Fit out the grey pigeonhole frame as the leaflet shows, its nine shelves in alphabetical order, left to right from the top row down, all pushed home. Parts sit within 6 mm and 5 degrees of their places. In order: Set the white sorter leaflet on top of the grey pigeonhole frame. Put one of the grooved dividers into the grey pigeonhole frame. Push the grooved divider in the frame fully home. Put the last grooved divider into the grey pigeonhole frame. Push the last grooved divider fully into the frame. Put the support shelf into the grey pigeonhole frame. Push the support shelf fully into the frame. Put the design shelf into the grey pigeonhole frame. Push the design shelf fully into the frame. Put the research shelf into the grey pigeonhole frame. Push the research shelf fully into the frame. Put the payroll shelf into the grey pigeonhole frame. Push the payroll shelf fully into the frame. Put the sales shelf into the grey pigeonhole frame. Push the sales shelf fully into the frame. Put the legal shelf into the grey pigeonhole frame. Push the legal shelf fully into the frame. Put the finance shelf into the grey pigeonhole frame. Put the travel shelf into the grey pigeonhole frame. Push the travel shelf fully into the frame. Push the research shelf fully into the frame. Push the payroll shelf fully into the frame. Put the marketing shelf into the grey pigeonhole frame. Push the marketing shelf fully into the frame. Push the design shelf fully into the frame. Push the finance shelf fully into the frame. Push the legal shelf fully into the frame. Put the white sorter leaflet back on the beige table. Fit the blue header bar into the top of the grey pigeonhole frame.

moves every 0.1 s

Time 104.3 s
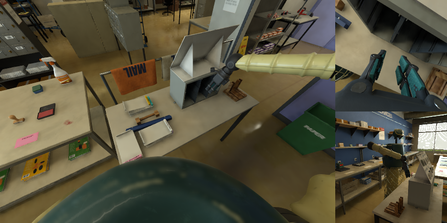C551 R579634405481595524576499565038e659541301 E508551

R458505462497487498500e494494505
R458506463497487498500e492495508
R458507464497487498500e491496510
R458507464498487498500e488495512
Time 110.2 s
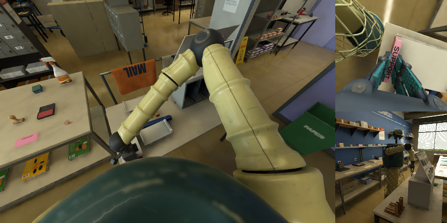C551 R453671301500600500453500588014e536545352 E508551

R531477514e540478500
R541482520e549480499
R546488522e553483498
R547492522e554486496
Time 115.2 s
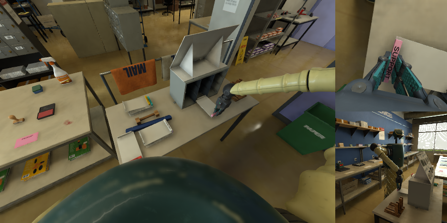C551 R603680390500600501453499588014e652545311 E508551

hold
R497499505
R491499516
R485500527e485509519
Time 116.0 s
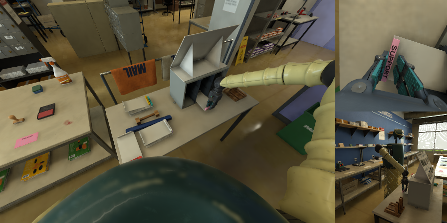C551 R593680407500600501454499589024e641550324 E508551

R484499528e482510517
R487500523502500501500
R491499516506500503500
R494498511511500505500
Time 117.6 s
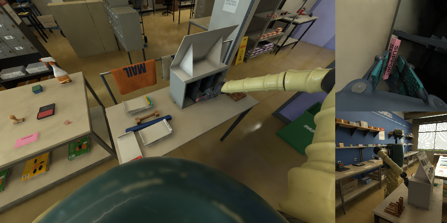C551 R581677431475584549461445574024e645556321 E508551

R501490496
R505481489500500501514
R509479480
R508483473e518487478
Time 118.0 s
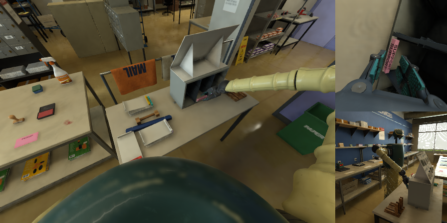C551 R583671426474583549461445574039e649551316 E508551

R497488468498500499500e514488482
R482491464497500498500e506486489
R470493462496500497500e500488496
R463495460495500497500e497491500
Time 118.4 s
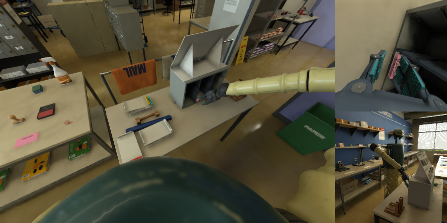C551 R575667408477586545460449576038e653546310 E508551

R461496461495500498500e493492505
R461498462494500498500e489493509
R460499463494500497500e488494511
R458499463495500497500e485496514
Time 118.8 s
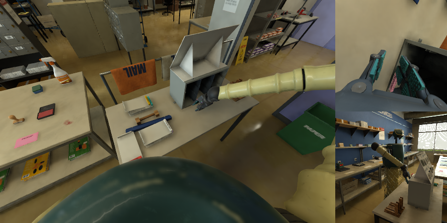C551 R560666394480590539458456580038e649543313 E508551

R458497464495500498500e483495515
R459498463495500498500e480495517
R459498464495500498500e477495519
R459498465495500498500e475496520
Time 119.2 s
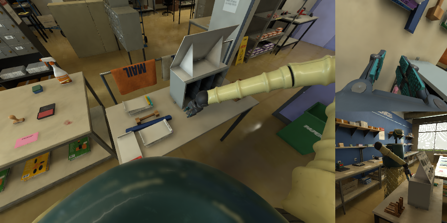C551 R539665376483593533457463583038e641541320 E508551

R459499465495500498500e473497521
R459499464495499498500e470497522
R459498464495500497500e468497523
R458498465496500498500
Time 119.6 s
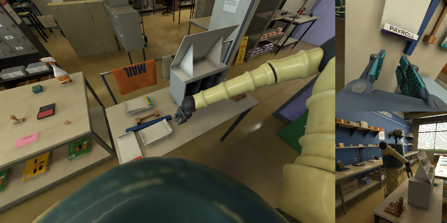C551 R521664360487596526456471585038e628540330 E508551

R459498465496500498500
R459498465495500498500e460499522
R459498465495500498500e459502521
R459499465495500498500e456503521
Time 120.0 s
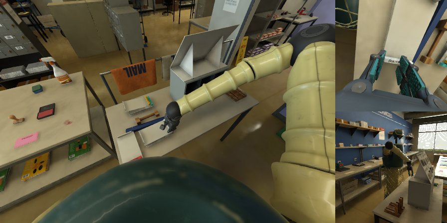C551 R503663345490598520456478587038e610539340 E508551

R459498465496500498500e454503520
R459498465496500498500e453504518
R459499465495500498500e450505515
R459499464495500498500e450506514
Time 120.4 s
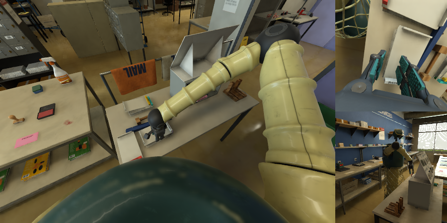C551 R487663331493599514455484588038e589541349 E508551

R460499465496500498500e450507512
R459500465496500498500e448508510
R459501464495500498500e449511508
R459501464495500498500e450512506
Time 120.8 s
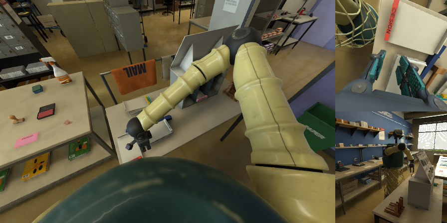C551 R467663314497600507455493589038e566544353 E508551

R461503466496500498500e450513504
R463506467496500499500e453515502
R470509473496500499500e463516501
R480512482e472515500
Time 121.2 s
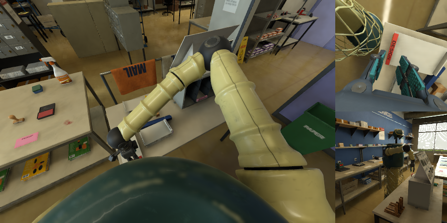C551 R453666302500600502455499589038e545551354 E508551

R490511491499500500500
R497510496
R500507499
R500504500
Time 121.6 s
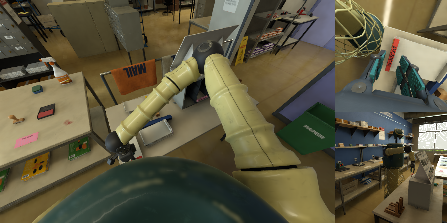C551 R450670299500600501455499589038e540555354 E508551

hold
hold
hold
R499511500
R498521501500500500492e496516502
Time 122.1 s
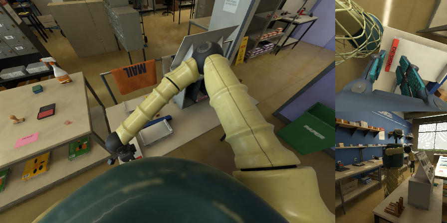C551 R450673299500600501455499589038e539556355 E508551

R499522501
R500517500
R500514499
R500512499
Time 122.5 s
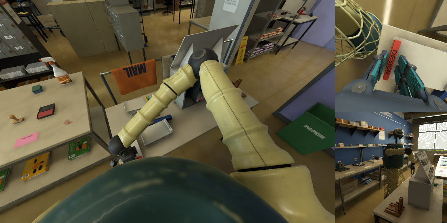C551 R450681299500600501455500589030e537561355 E508551

R500507500
hold
R500501501500500500470
hold
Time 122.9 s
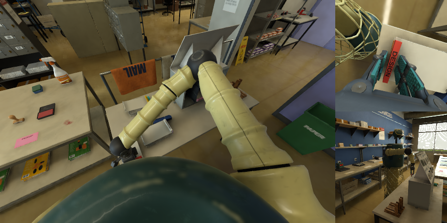C551 R450682299500600501455499589030e536562355 E508551

hold
hold
hold
hold
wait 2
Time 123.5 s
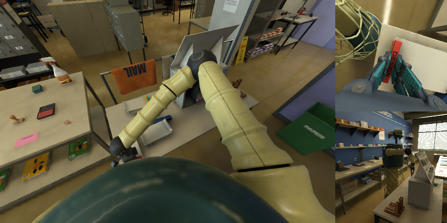C551 R450682300500600501455499589014e536562355 E508551

R502489500e505496500
R505476502e512486500
R515469507e523476500
R527468512e537472500
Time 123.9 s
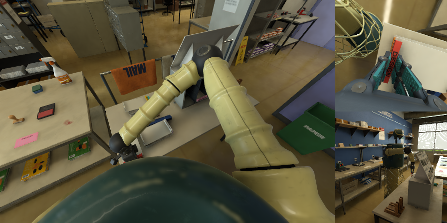C551 R453674301500600501455500589014e542556355 E508551

R536471517e547473499
R542476519500499500500e553476497
R544480520e556478495
R545483520e556480492
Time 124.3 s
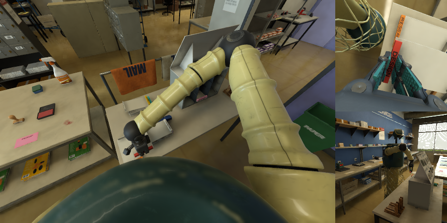C551 R470663309499600501454499589014e565546353 E508551

R545485520e555481489
R545486521e555483486
R546486521e557484483
R546487521e556486480
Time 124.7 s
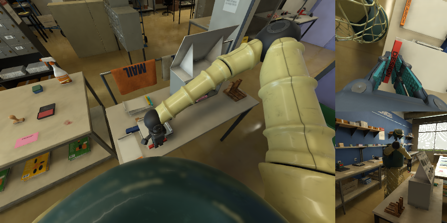C551 R491656318499600500454499589014e591538347 E508551

R546489521e555488477
R546489521e553488474
R546489521e552490472
R546490521e550492470
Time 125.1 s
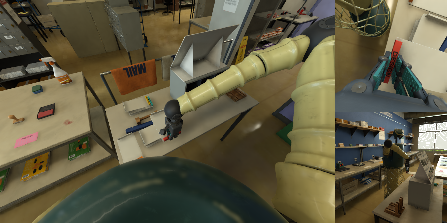C551 R512651327499600500454499589014e616534336 E508551

R546491521e548495468
R546491522e547496466
R546491522500499499500e544498466
R546491523e540499466
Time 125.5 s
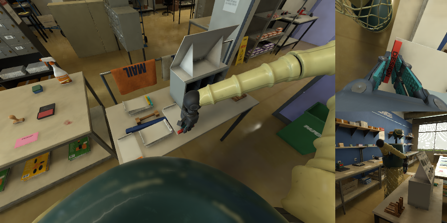C551 R532647336499600500454500589014e637532320 E508551

R546492523e538500465
R546492523e535502465
R546492523e532503466
R545492524e529504468
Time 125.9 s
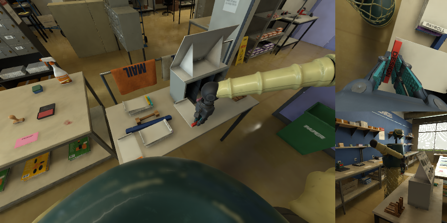C551 R553644346499600500453500588014e653534305 E508551

R544492526e524505471
R543492527e521506474
R539493528
R532494529
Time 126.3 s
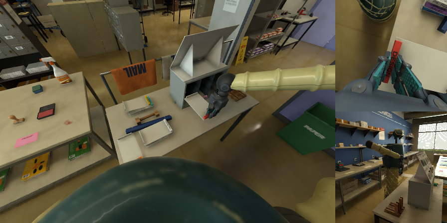C551 R570641356499600500453500588014e662536293 E508551

R517496527
R503497523
R496498517
R494499510
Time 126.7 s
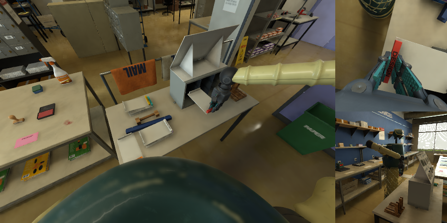C551 R577640368500600500453500589014e661535295 E508551

R496499506
R498500503e500504502
R498500502
R499500501501500501500
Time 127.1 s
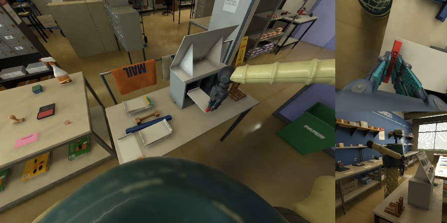C551 R575640370500600500453500589014e659536297 E508551

R499499500
hold
hold
hold
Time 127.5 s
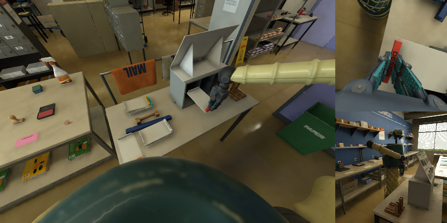C551 R575640370500600501453499588014e660536297 E508551

R497499503
R495499507
R494500509
R494500509
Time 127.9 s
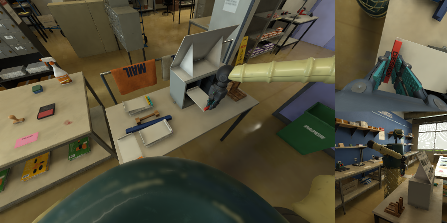C551 R574640373500600500453499589014e658536299 E508551

R496499505
hold
R500499500
hold
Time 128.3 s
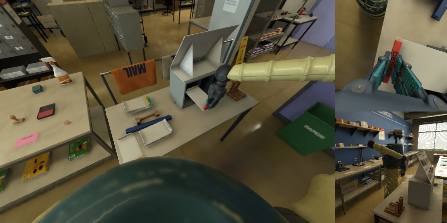C551 R573640374500600501453499588014e657536301 E508551

R499499502
R494499511
R488499522
R482500532e478501527
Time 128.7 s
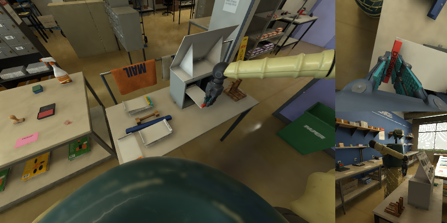C551 R570640381500600500453499588014e653535305 E508551

R479500537501500499510e476503529
R480500534e476503527
R482500530500500500500e478503523
R484500529e480503520
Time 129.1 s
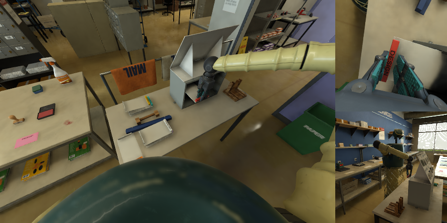C551 R563640394500600500453500588024e643536317 E508551

R485500526501500501500e483503516
R490500517505500503500e496503505
R495499509510500505500e509502493
R498497505514500507500e516501486
